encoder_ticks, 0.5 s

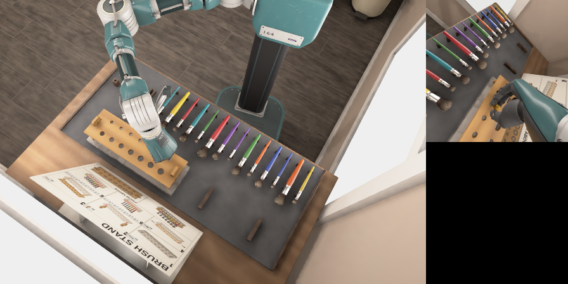R joints 80 57 -78 95 91 -80 -39, 533 -237 123, -3 -38 -93, 25 89 -37, 7, tips 15 36 124, 23 58 126, 6 58 125, -10 40 66, -21 39 60. Torso joints 655. Base. Camera 849 -14 1083, -37 -7 -92, -31 95 6
2956,2692,1164,3133,3083,1137,1604,7,15,36,124,23,58,126,6,58,125,-10,40,66,-21,39,60,655,0,0,2048

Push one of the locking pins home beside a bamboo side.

2950,2692,1163,3133,3079,1144,1603,7,15,35,124,23,58,126,6,58,125,-10,40,66,-21,39,60,655,0,0,2048
